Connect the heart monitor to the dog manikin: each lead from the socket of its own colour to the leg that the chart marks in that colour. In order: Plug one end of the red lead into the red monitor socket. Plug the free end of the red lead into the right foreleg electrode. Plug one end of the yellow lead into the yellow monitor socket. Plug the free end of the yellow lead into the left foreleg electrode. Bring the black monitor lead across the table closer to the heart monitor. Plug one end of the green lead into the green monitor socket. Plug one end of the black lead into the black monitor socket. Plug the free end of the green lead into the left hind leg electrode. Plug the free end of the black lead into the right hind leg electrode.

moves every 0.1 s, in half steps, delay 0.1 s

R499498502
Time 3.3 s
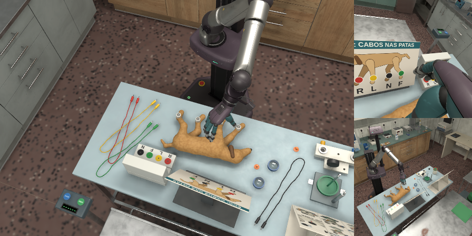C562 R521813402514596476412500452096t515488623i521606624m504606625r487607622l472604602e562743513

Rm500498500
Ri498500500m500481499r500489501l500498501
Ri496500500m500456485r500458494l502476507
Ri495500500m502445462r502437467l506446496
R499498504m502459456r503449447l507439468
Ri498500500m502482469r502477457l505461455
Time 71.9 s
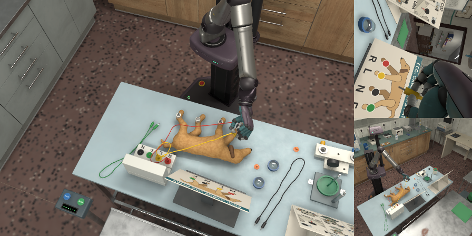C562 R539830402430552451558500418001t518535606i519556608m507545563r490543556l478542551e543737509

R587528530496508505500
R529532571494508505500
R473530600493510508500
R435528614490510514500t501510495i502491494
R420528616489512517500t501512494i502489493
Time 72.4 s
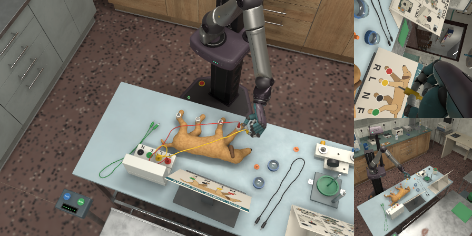C562 R545836414425547453553499415001t518535606i519556608m507545563r490543556l478542551e550738511

R414532614487512523500t501514493i503487492e507500504
R413536612486512525500t501515492i503486491e515512490
R413544612486512525500t502517490i504484489
R423560600489510524500t502518489i504483488
R440580584491508518500
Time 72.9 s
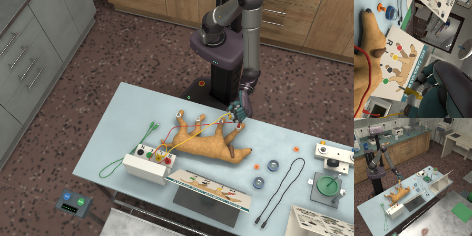C562 R528844437415530456546499411001t519535606i519556608m507545563r490543556l478542551e553741509

R459590561494504513500
R477588537
R488570519
R495542509t501516491i503484489
R496520505500502500500t501512493i503487492m500500499
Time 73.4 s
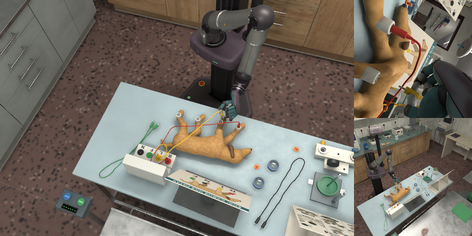C562 R523859444413524457545500411000t519535606i519556608m507545563r490543556l478542551e564756498

Rt500508496i501491495l500501499
hold
hold
Rl500499501
hold
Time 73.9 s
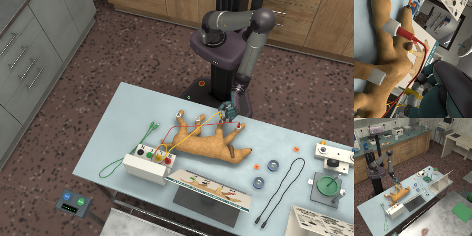C562 R522860445413524457544500410001t518535606i518556608m507545562r490543555l478542550e564757497

hold
hold
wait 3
R500514500
R498528499
R498536499
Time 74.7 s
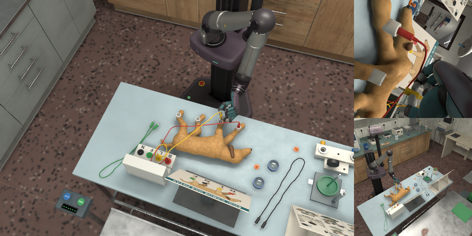C562 R522861444413524457544500410001t518535606i518556608m507545562r490543555l478542551e565758496

R498532501
R497524503
R499516504
R499514502
R499510502
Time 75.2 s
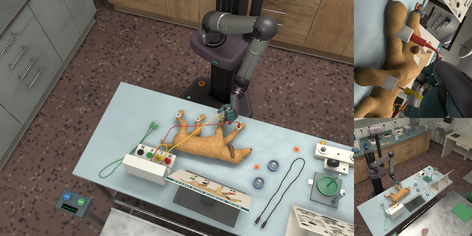C562 R522866444413524457544500410001t518535606i518556608m507545562r490543555l478542551e567764493

R499510502
R498510501
hold
hold
R499500502
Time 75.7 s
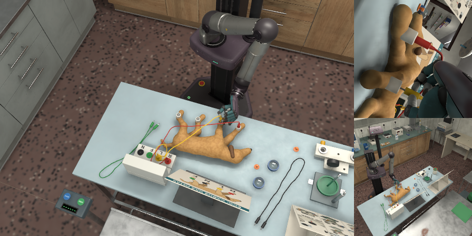C562 R522868444413524457544500410001t518535606i518556608m507545562r490543555l478542551e568766492

hold
hold
R499506502
R499514502
R499520502
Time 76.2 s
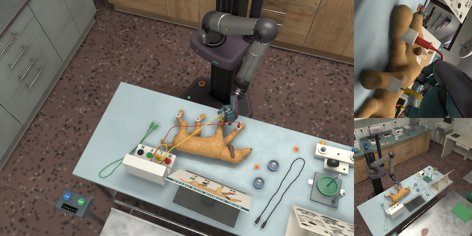C562 R522869444413524457544500410001t517535606i518556608m507545562r490543555l478542551e568766492

R499522502t501511495i502489494m500500501l501500500
R498524501t502513493i503487492
R498524501t503515492i503485491
R498520501t505517491i504484489
Rt505518490i504482488
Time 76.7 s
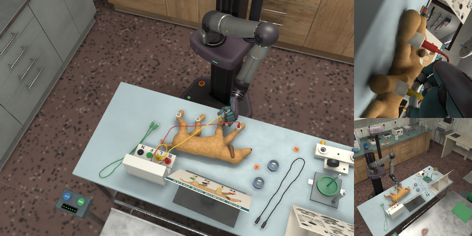C562 R522872444413524457544499410000t515535606i519556608m507545563r490543555l478542551e569770490

Rt506519489i504482487
hold
Rt505519489
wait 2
R500504500t505515492i503485490
R500498500t505511495i503488493
R500494500t505509496i502490494
R498492499t504508497i502492496
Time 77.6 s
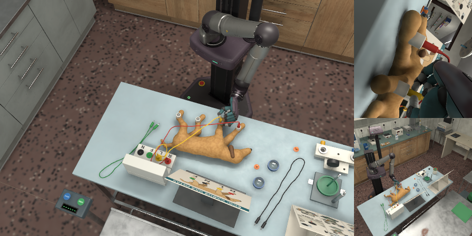C562 R522872444413525457544499410001t515535606i518556608m507545563r490543555l478542551e569770490

Rt503507497i501493496
R498496501t502506498i501494497
Rt501505498
Ri501495497
Rt501505498r500500501
Ri501496497m500500501l500500501
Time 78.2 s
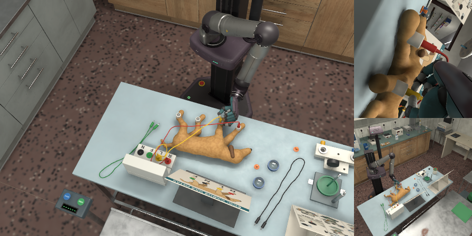C562 R522871444413524457544500410001t517534606i519556608m507545563r490543556l478542551e569769491

Rt500502499i500498499
Rt499500500i500499500m500500499r500500499l500500499
Rt500498500i500502500m500500499l500500499
Rt500495500i500504500
Rt500495501i500505500
Rt500496500
Rt500501500i499503500m500499505r500499504l501499504
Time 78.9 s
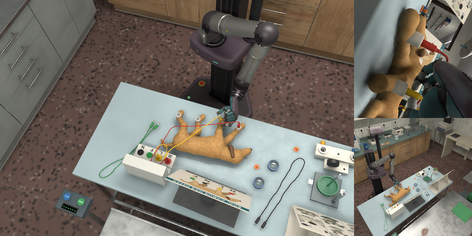C562 R522871444413524457544500410009t516529607i518561608m507545563r490543555l478542551e569769491

Rt501502499m500499506l501499503
R507494504t501502500m500500506r500498507l501498506
R519484512m499500506r500499503l500500503
R532464518m499500505l500500503
R538440520i500500499m500500502r500500502l500500502
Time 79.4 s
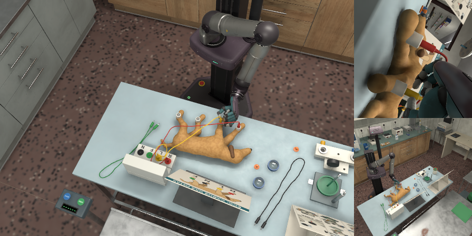C562 R523870445413524457544500410008t517531606i518563608m506544571r490541562l478540556e569767493

R530438517m500500502
R517454511
Rr500500502l500500501
Rm500500501
Rr500500502
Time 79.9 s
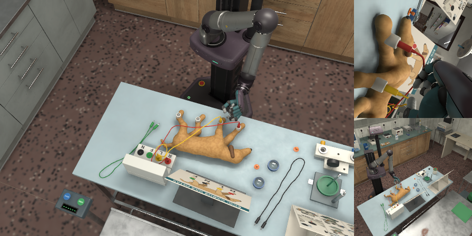C562 R528861447413524457544500410008t517531606i518564608m506544573r490541564l478540559e567758499

Rl501499501
R499494502499500498500
R505470497495500488500
R515440492492500477500
R528422483489498466500
R538420478490498457500
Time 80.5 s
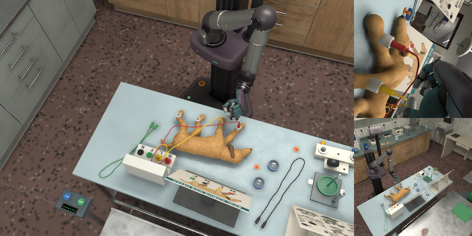C562 R530856447415529457544494410008t517531606i518564608m506544574r490541566l479539560e562750503

R548426470491496452500
R554432466494494450500
R562434460496492451500
R567436455496490451500
R573438449498488449500
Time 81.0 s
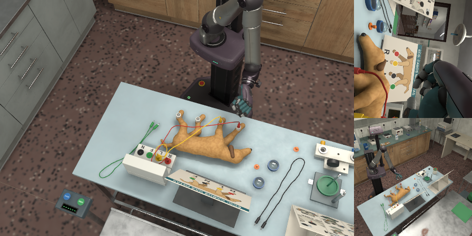C562 R541843440430553452542476412008t517531606i518564608m506544574r490541566l479539560e548736514

R580440442500486450500
R588442436504482451500
R594448430505480454500
R600456423511478455500
R601468419514476458500e492504483
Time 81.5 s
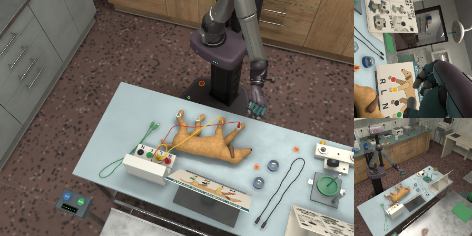C562 R559833427456573447541464416008t517531606i518564608m506544574r490541566l479539560e539731519

R601484417521474463500
R601502419527472466500
R595520424531472472500
R590536428535472475500
R581548436537472480500
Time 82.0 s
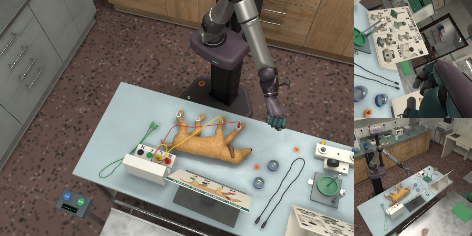C562 R580833411484588456546467418008t517531606i518564608m506544574r490541566l479539560e541735510

R574558440539472482500
R570564446538470484500
R566570446539470487500
R558580444541470489500
R549592441540470493500
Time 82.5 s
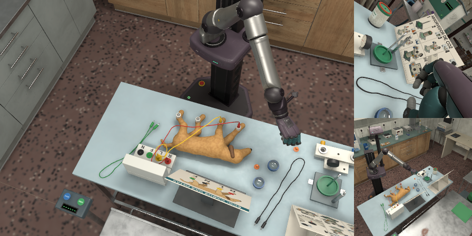C562 R595845399501598480559483421008t517531606i518564608m506544574r490541566l479539560e554750497

R537608444537472496500
R527616450532476497500
R513612462523484499500
R505596476515490500500
R499564489506496500500
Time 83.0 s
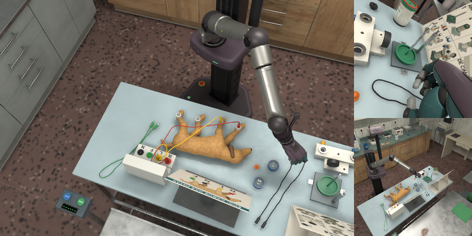C562 R602866390505600503572499430008t517531606i518564608m506544574r490541566l479539560e557775480

hold
hold
hold
hold
Rt500499501i499501502
Rt501494508i498509511
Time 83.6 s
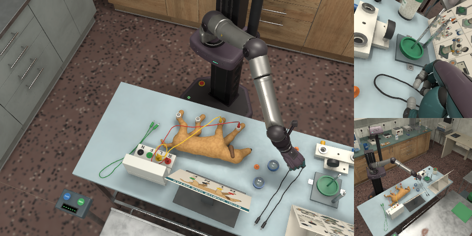C562 R602872389505600505572500431008t517531606i518564608m506544574r490541566l479539560e557778478

Rt501481516i497525517
Rt500469516i497533513
Rt499469509i500527505
Rt498476501
Rt497487498i501507498
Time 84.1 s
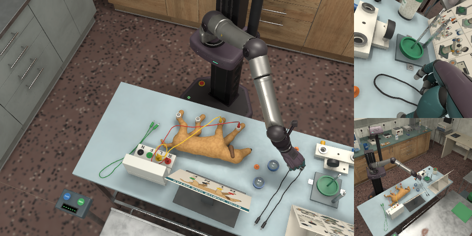C562 R602872389505600505572500431060t517497625i514600625m506544574r490541566l479539560e557778478

hold
Ri500503499
Rt500499500
hold
hold
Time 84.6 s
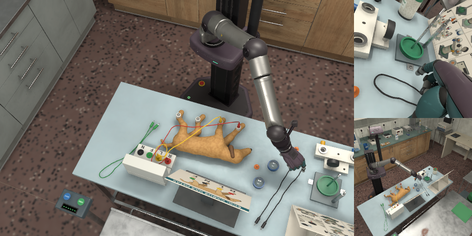C562 R602872389505600505572500431072t515487623i515606623m506544574r490541566l479539560e557778478

hold
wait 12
Rt500503501i500494502
Rt500512502i500482502
hold
Rt500512500i500489500
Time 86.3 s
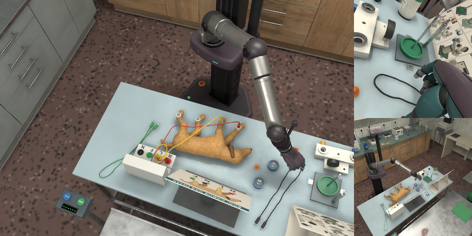C562 R602872389505600505572500431054t515497625i515590626m506544574r490541566l479539560e557778478

Rt500509499i500490499
Rt500509500i500489500
Rt500511500i500488500
Rt500512500i500488500
Rt500510500i500489500
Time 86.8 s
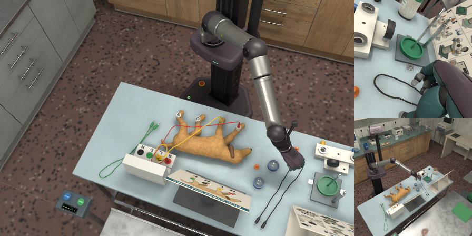C562 R602872389505600505572500431030t515513625i515574625m506544574r490541566l479539560e557778478

Rt500509500i500495500
Rt500509500i500496500
Rt500500499i500497500
Rt500504499i501492499m500500499r500500499l500500499
Rt500502500i500499500m500500501r499500500l500501500
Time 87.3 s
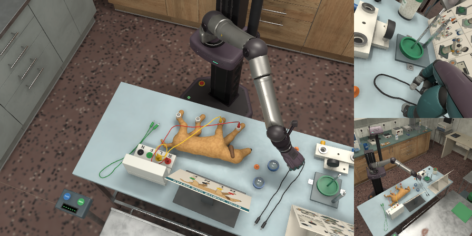C562 R602872389505600505572500431017t515522624i515565625m506544574r490540566l479539560e557778478

Rt500507500i500496499m500500499l500500499
Rt500501500i499503500m500500501r500500501l500500501
R501500504t500502500
R504512507
R511528512500498500500e513520500
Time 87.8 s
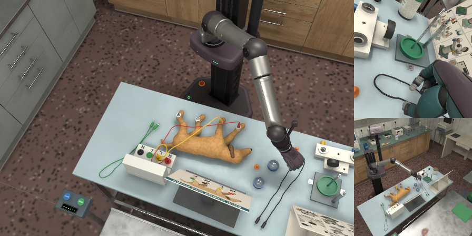C562 R602872389505600505572500431013t515527624i515565625m506544575r490540566l479539560e557778478

R516544517
R518556518500496500500
R516556517500496500500
R511550512
R506542508500496500500
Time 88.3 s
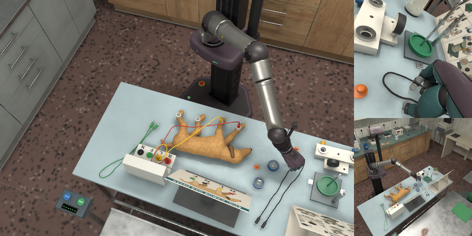C562 R605883391505600506574500433012t515527624i515566625m506544575r490540566l479539560e559784476

R505532506
R501522504
R501510504498500499500
R499504504
hold
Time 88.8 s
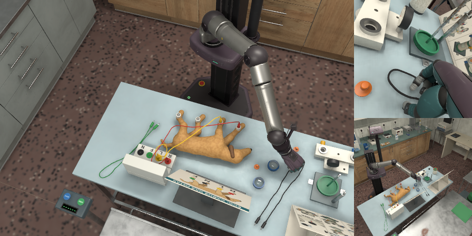C562 R606886392505600505575500433012t515527624i515565625m506544575r490540566l479539560e559786475

Ri500502500
Rt499504500i500497500
hold
R499502504t500505500
R499498504t499505500i500496501
R498490501t499506500
R496478499t500505500i501495500
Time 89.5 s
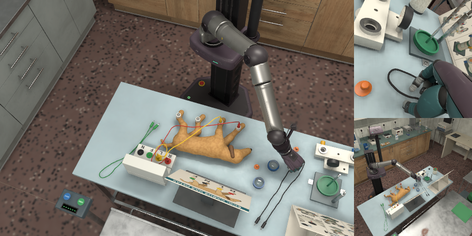C562 R606886391505600505574500433006t515531625i515562626m506544575r490540566l479539560e559786475

R494466498t500505500i501493500
R493454496t500505500i501493500
R493456496t500505500i501493500
R495468496t500505500
Rt500505499
